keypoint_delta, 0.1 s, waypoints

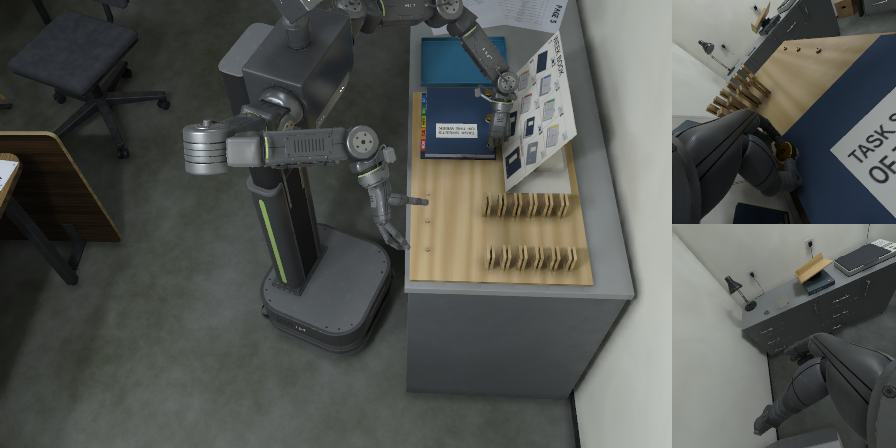R 70 1107 752, 83 53 -19, -44 41 -80, 81, tips 13 -10 103, 18 89 104, 3 90 105, -11 90 102, -24 88 86. L 361 1578 1359, 0 100 0, 20 0 98, 11, tips 16 -23 91, 14 -55 92, 6 -38 53, -9 -36 47, -18 -35 43. Base. Camera 1624, -7 82 57, 100 8 0

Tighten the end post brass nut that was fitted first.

R500500500500500500500500500 L500500500498500489502500511t499496499i501505498m500500500r500500500l501501500 B500500500
